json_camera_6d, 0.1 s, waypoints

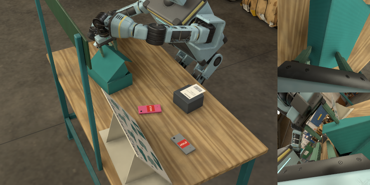R -168 -268 1922, 56 52 -65, -62 78 10, 20. L -169 -237 1862, 15 70 69, -82 48 -30, 80. Base. Camera 1172, -3 -77 -64
{"right": {"position": [-0.168, -0.268, 1.922], "rotation": [-0.555, -0.345, -0.757, -0.618, 0.780, 0.098], "gripper": 0.020}, "left": {"position": [-0.169, -0.237, 1.862], "rotation": [0.546, 0.526, -0.652, -0.824, 0.478, -0.305], "gripper": 0.080}, "base": [0.000, 0.000, 0.000]}

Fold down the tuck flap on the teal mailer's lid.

{"right": {"position": [-0.172, -0.279, 1.930], "rotation": [-0.592, -0.297, -0.749, -0.583, 0.800, 0.143], "gripper": 0.019}, "left": {"position": [-0.169, -0.237, 1.862], "rotation": [0.546, 0.526, -0.652, -0.824, 0.479, -0.304], "gripper": 0.080}, "base": [0.000, 0.000, 0.000]}
